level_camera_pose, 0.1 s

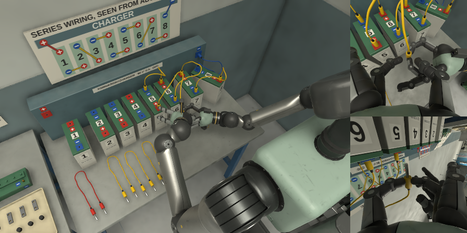R 54 974 694, -99 1 14, -14 1 -99, 9, tips 0 -15 129, 23 86 142, 0 11 130, -23 80 144. L 54 937 665, 7 64 77, 100 1 -10, 25, tips 0 22 145, 23 -103 129, 0 -21 146, -23 -103 129. Base. Camera 1918, 2 82 57, 100 -2 0
R513744424401501514486501401009t500500500i500500500m500500500r500500500 L514734416507564577600501490025t500500500i500500500m500500500r500500500 B500500500

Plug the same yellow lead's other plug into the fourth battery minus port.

R513744424401501514486501401000t500508496m500486492 L514737420507564576600500490025i500500499r500501500
